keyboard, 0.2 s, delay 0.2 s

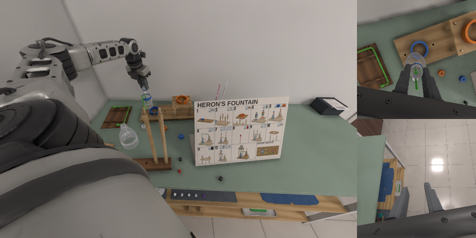R 526 170 -187, 56 82 10, 18 0 -98, 31. L -187 350 629, 10 98 17, 88 0 -48, 23. Base. Head 45 43. Camera 573, 0 69 73, 100 0 0

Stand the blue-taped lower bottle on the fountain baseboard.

L> d4 f13 w3 q4 x2
